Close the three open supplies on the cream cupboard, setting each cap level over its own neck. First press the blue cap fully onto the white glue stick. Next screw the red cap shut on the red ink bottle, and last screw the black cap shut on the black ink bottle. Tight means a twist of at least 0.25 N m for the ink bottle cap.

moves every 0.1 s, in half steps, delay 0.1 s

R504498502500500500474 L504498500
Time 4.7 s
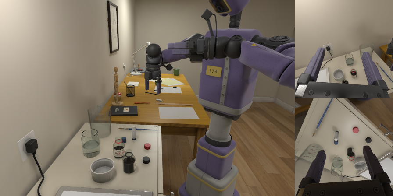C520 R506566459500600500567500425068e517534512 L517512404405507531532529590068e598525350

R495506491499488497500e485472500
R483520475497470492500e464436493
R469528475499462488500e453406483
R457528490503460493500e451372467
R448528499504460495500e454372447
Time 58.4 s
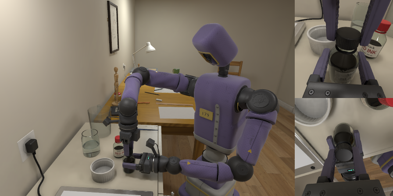C520 R482608399500600501550499586029e493545452 L478618400403506522522500598049e579607378

R504504500499602502500
R504504500499604502500
R504504500499604502500e500506496
R503504499499602502500
R502504501497602501500e500504496 L502498501
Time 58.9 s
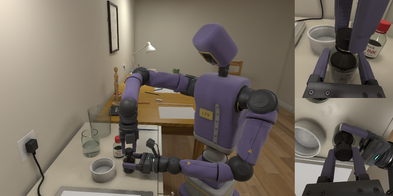C520 R482608399500600501600500507029e493546452 L478618400403506522522500598049e579607378

R502504501499604502500e500506496
R502504501499604502500
R502504501499602502500e500506496
R502504501499602502500
R502504501500604500500e501504494
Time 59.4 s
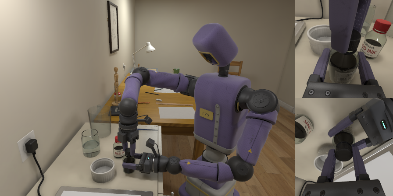C520 R482609399500600500562500421029e492545452 L478618400403507522522500598049e579607378

R502504501500604500500e500508496
R502504501499604502500
R502504501500602500500e501504494
R502504501500602500500e498512495
R504504502500604500500
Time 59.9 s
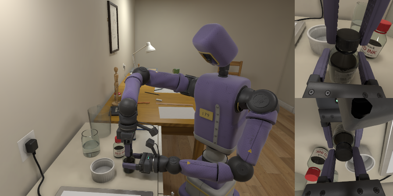C520 R482609399500600500469500405029e492546452 L478618400403507522522500598049e579607378

R504504502500602500500e501504494
R504502502500590500500
R502502501500574500500e501504494
R502502501500546500500
hold
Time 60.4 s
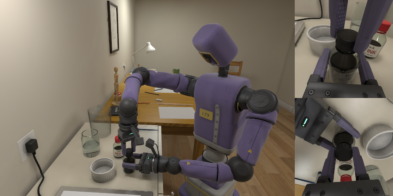C520 R482609399500600500415500448029e492545452 L478618400403507523523500597048e579606377

hold
hold
R502502501500504500523 L504498500500496500515
hold
hold
